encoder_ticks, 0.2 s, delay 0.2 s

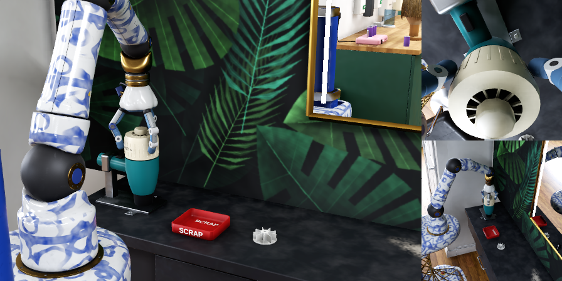R joints 3 20 16 102 -7 59 75, 496 72 1019, 1 -1 -100, 50 -86 1, 82, tips 0 -48 146, 44 25 147, -43 25 146. Torso joints 542. Base. Camera -781 -666 1481, 88 38 -30, 39 -92 0
2086,2274,2229,3209,1972,2715,2901,82,0,-48,146,44,25,147,-43,25,146,542,0,0,2048

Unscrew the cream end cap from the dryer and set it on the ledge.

2091,2275,2237,3210,1968,2715,2861,64,0,-32,144,23,13,143,-22,13,142,541,0,0,2048
